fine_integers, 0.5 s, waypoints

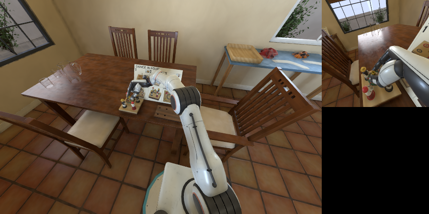R 573 574 885, -60 41 -69, 55 84 2, 7, tips 22 44 177, 22 82 179, 9 63 94, -14 59 84, -30 58 76. Camera 18 177 1487, 63 16 -76, 24 -97 0
57264,57359,88509,-6593,-22519,-3082,686,2170,4414,17709,2242,8173,17904,913,6287,9382,-1384,5924,8386,-3032,5777,7645

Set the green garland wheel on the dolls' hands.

57255,57362,88528,-6591,-22518,-3082,2684,2160,3249,17704,2097,9987,17833,921,6039,10218,-1419,5796,9266,-3042,5578,8260
